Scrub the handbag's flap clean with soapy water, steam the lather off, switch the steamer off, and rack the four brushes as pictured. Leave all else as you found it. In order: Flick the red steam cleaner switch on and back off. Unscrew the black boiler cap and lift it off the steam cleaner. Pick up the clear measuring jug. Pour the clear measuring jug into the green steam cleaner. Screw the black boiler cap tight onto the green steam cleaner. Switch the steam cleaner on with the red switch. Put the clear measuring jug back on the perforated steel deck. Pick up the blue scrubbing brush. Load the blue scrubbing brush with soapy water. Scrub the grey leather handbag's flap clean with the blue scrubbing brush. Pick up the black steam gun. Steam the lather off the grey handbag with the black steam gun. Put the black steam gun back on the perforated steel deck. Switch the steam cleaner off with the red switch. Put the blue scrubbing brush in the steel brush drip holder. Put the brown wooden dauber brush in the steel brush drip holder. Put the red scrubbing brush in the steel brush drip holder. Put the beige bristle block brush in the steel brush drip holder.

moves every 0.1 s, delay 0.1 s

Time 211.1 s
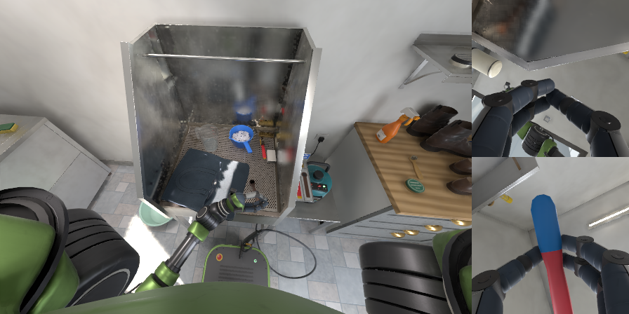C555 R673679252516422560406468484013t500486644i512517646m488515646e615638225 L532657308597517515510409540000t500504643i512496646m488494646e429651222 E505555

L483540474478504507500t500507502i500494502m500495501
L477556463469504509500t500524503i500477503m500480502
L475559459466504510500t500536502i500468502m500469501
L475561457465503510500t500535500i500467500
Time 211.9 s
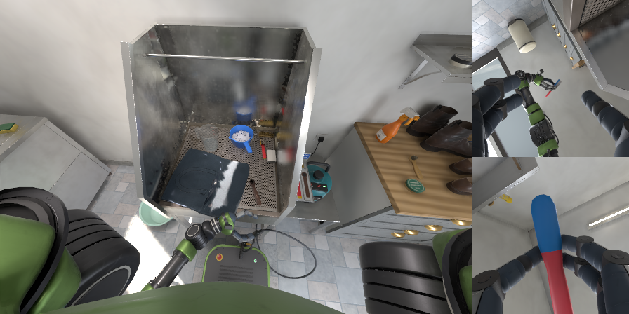C555 R673679252516422560406468484013t500486644i512517646m488515646e615638225 L519691285593536490527454585071t500546646i512456647m488458647e423643207 E505555

L481569469465499510500
L480572478465496510500t500499500i500501500
L480574488465493511500i500501500
L477575498465489512500
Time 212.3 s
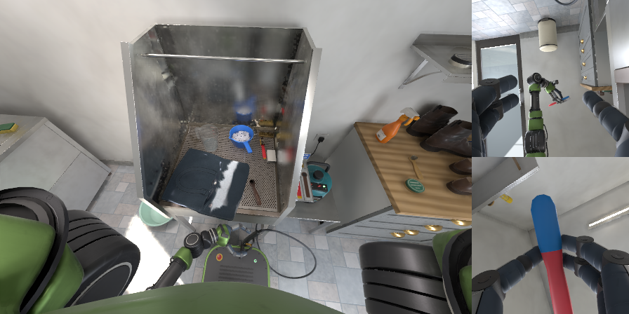C555 R673679252516422560406468484013t500486644i512517646m488515646e615638225 L512714276589540477527495596072t500545645i512456647m488457647e429645208 E505555

L476571504466487512500
L482550505476489509500
L490527503
L496509501495498503500
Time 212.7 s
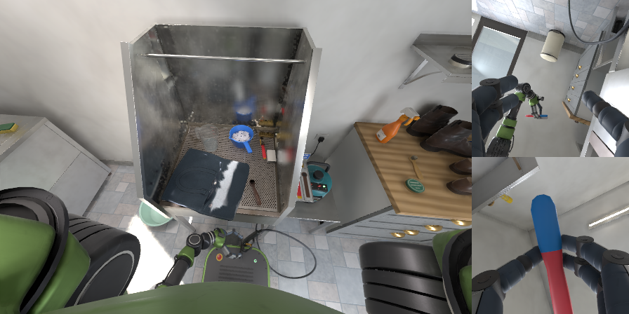C555 R673679252516422560406468484013t500486644i512517646m488515646e615638225 L506736276588541474513531594072t500545645i512456647m488456647e438649213 E505555

L498502500
hold
hold
hold
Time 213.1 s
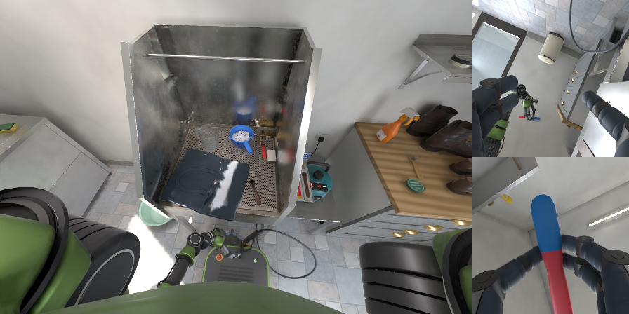C555 R673679252516422560406468484013t500486644i512517646m488515646e615638225 L505737276587542474512533594072t500545645i512456647m488456647e438649213 E505555

hold
hold
hold
L500500500
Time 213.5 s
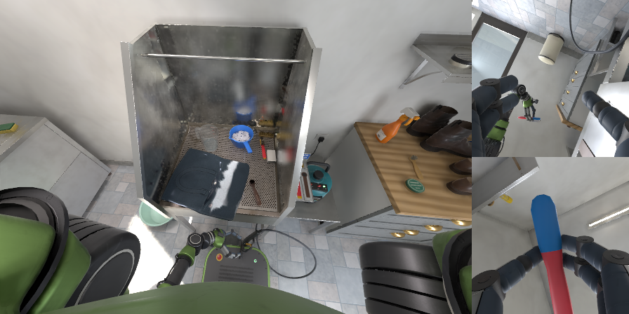C555 R673679252516422560406468484013t500486644i512517646m488515646e615638225 L505737276587542474512533594072t500545645i512456647m488456647e438649213 E505555

hold
hold
hold
hold
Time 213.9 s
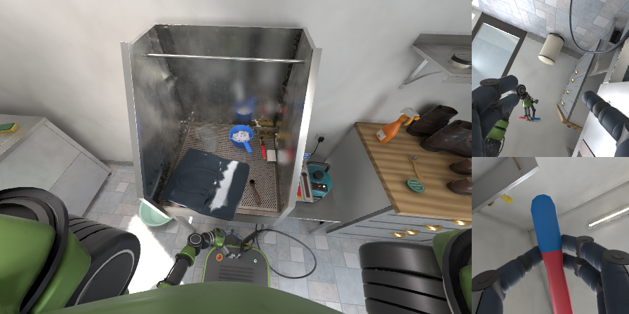C555 R673679252516422560406468484013t500486644i512517646m488515646e615638225 L506737276587542474512533594072t500545645i512456647m488456647e438649213 E505555

hold
hold
Rt500518492i500483493
R499500500 L499501500
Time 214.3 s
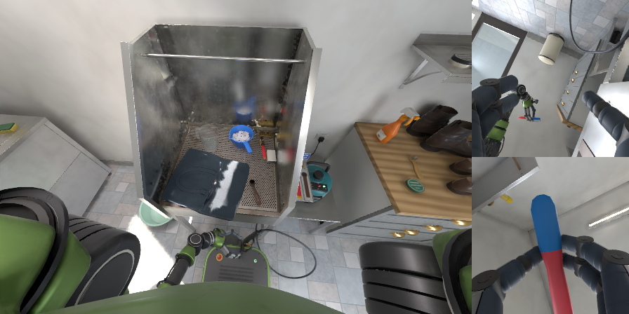C555 R673679252516422560406468484013t500486644i512517646m488515646e615638225 L506737276587542474512533594072t500545645i512456647m488456647e438649213 E505555

R499504500e500505500 L499505500e501505500
R499509500e500509500 L499510500e500510500
R499514500e501514500 L499515500e500516500
R499519500e501519500 L499519500e500520500
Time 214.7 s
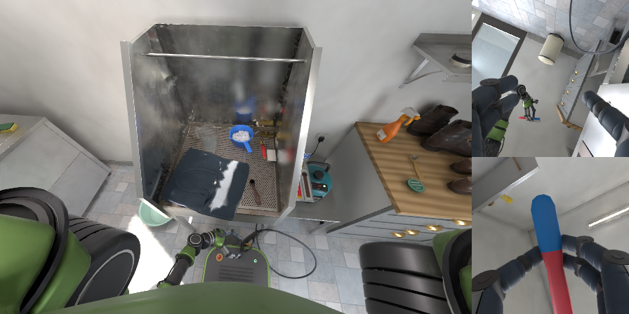C555 R673679252516422560406468484013t500486644i512517646m488515646e615639225 L506737276587542474512533594072t500545645i512456647m488456647e438650213 E505555

R499524500e497527501 L499525500e500524501
R499530500e487537504 L499530500e501528503
R499533500e476546507 L499533500e501529504
R499530500e486539504 L499531500e500529502
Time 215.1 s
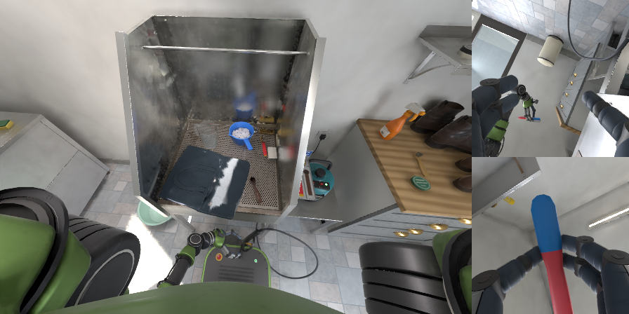C555 R673680252516422560406468484013t500486644i512517646m488515646e611642226 L505738276587542474512533594072t500545645i512456647m488456647e438651214 E505555

R499529500e487537504 L499530500e500528502
R500527500e495531502 L500528500e500528501
R499528500e495531502 L500528500e500528501
R499526500e506523499 L500526500e499527499
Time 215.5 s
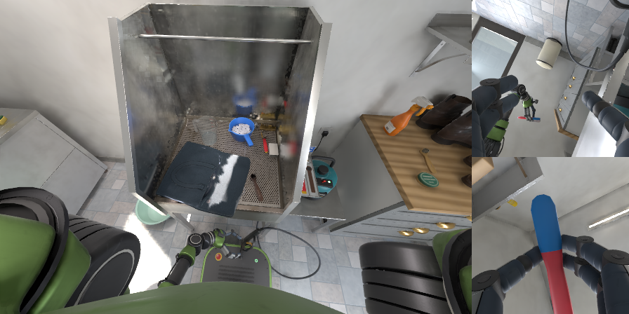C555 R673681252516422560406468484013t500486644i512517646m488515646e608643227 L506739276587542474512533594072t500545645i512456647m488456647e438650214 E505555

R499526500e503525499 L499527500e500527499
R500525500e506523499 L499526500e500527499
R499526500e499528501 L499527500e500527500
R499526500e501527500 L499526500e500527500
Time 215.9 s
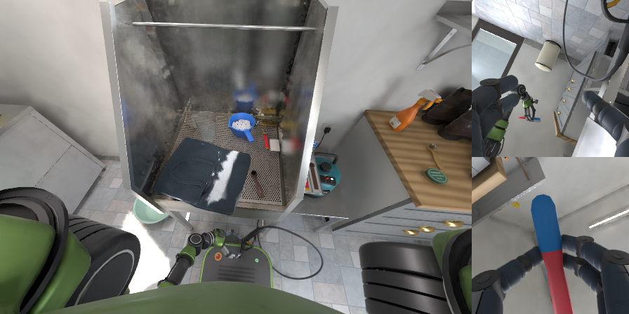C555 R673681252516422560406468484013t500486644i512517646m488515646e609642227 L506739276587542474512533594072t500545645i512456647m488456647e438650214 E505555

R499527500e494531502 L499527500e500527500
R499526500e500527500 L499527500e500527500
R499525500e504524499 L500526500e500527500
R500526500e500527500 L500526500e500527500
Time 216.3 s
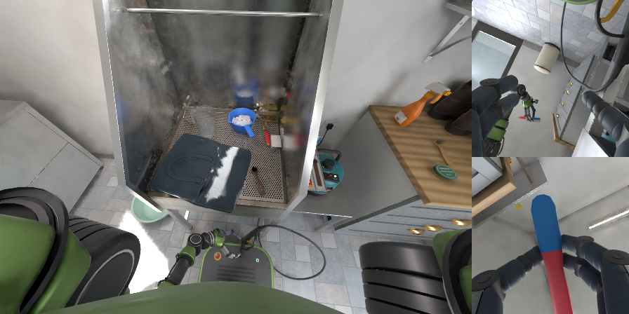C555 R673681252516422560406468484013t500486644i512517646m488515646e609644227 L505739276587542474512533594072t500545645i512456647m488456647e438651214 E505555

R500527500e498529501 L500527500e500527500
R499528501e497530501 L499528500e500528500
R499527500e501527500 L499528500e500528500
R499526500e505524499 L499527500e500527500
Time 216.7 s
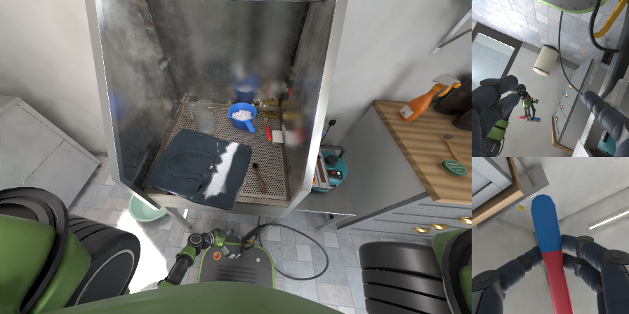C555 R673681252516422560406468484013t500486644i512517646m488515646e609644227 L506739276587542474512533594072t500545645i512456647m488456647e438651214 E505555

R500526500e500527500 L499527500e500527500
R500526500e499528501 L500527500e500527500
R499526500e502526500 L500527500e500527500
R499525500e505524498 L500526500e500527500
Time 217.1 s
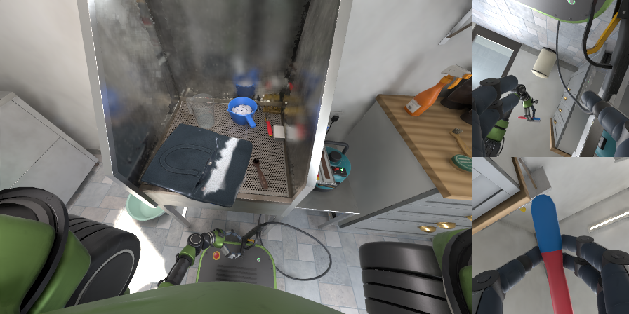C555 R673681252516422560406468484013t500486644i512517646m488515646e609644227 L505739276587542474512533594072t500545645i512456647m488456647e438651214 E505555

R499525500e505523499 L499526500e500527499
R499525500e507522498 L499525500e500526499
R499522500e516515495 L499523500e500526497
R499518500e520509494 L500519500e499523496
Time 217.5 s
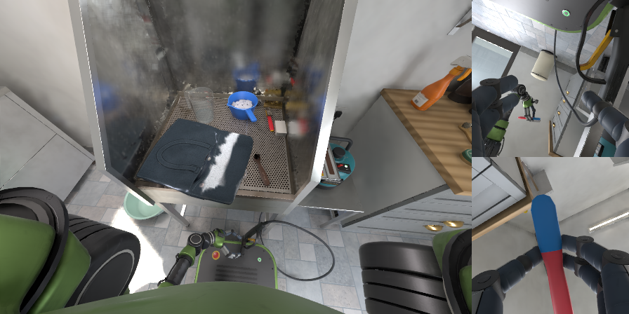C555 R673680252516422560406468484013t500486644i512517646m488515646e612642226 L505738276587542474512533594072t500545645i512456647m488456647e438651214 E505555

R500512500e515506496 L500513500e499517497
Re506505498 L500508500
hold
hold
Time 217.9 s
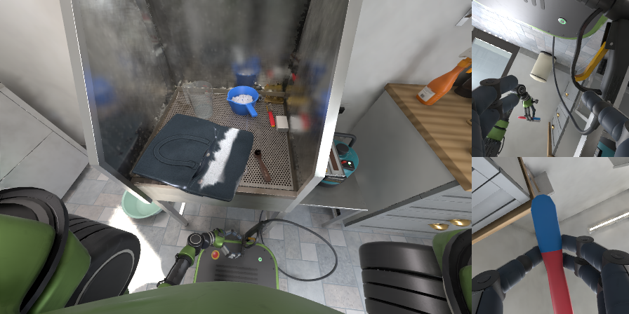C555 R673679252516422560406468484013t500486644i512517646m488515646e616637225 L505737276587542474512533594072t500545645i512456647m488456647e438649213 E505555

hold
R499500500
hold
L499500500
